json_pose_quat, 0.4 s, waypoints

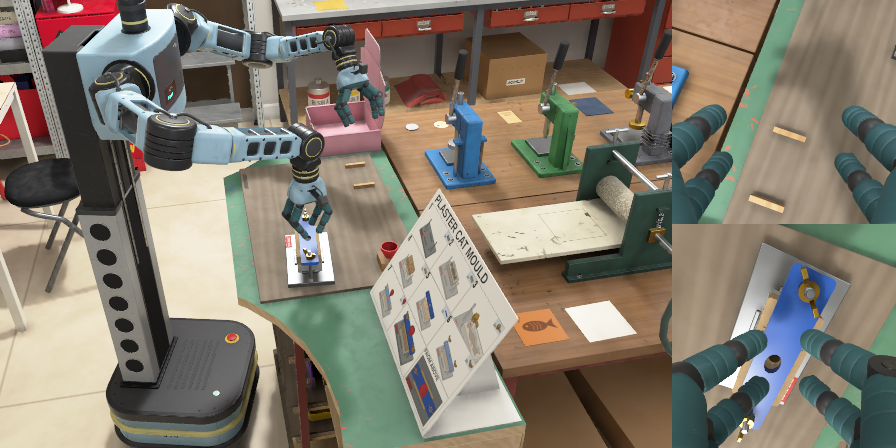R 477 -261 983, -1 0 -100, -83 -56 0, 21, tips 18 -18 131, 19 18 131, -19 19 131, -19 -19 131. L 583 144 1069, 32 -48 -82, -83 -56 0, 75, tips 19 46 131, 19 -45 131, -19 -45 131, -19 45 131. Base. Camera 673 -1583 1903, -8 82 -57, 100 8 -2
{"right": {"position": [0.477, -0.261, 0.983], "rotation": [0.000, -0.882, 0.471, 0.003], "gripper": 0.021, "thumb": [0.018, -0.018, 0.131], "index": [0.019, 0.018, 0.131], "middle": [-0.019, 0.019, 0.131], "ring": [-0.019, -0.019, 0.131]}, "left": {"position": [0.583, 0.144, 1.069], "rotation": [0.142, 0.842, -0.447, 0.266], "gripper": 0.075, "thumb": [0.019, 0.046, 0.131], "index": [0.019, -0.045, 0.131], "middle": [-0.019, -0.045, 0.131], "ring": [-0.019, 0.045, 0.131]}, "base": [0.000, 0.000, 0.000]}

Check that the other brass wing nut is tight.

{"right": {"position": [0.485, -0.306, 0.983], "rotation": [0.000, -0.946, 0.324, -0.001], "thumb": [0.018, -0.019, 0.131], "middle": [-0.019, 0.020, 0.131]}, "left": {"position": [0.583, 0.145, 1.069], "middle": [-0.019, -0.046, 0.131]}}
